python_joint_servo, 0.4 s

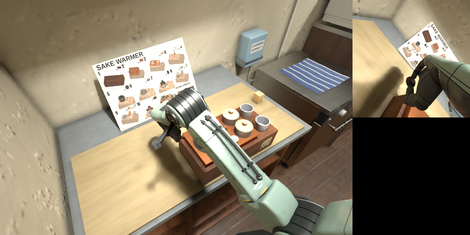R joints 51 12 109 -14 -84 0, 398 -459 133, -16 -13 -98, 53 -85 3, 13, tips 22 33 128, 23 78 130, 8 52 78, -13 49 70. Torso joints 749. Base. Camera 391 -29 651, -3 -69 -72, -99 11 -7
arm.servo_j([0.887, 0.209, 1.911, -0.244, -1.462, 0.005])
arm.gripper.move(0.013)
arm.move_thumb(0.022, 0.033, 0.128)
arm.move_index(0.023, 0.078, 0.130)
arm.move_middle(0.008, 0.052, 0.078)
arm.move_ring(-0.013, 0.049, 0.070)
torso.move(0.749)
base.move(0.000, 0.000, 0.000)

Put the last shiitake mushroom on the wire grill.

arm.servo_j([1.029, 0.144, 2.153, -0.118, -1.608, -0.188])
arm.gripper.move(0.000)
arm.move_thumb(0.022, 0.038, 0.126)
arm.move_index(0.024, 0.072, 0.128)
arm.move_middle(0.008, 0.053, 0.076)
arm.move_ring(-0.013, 0.052, 0.067)
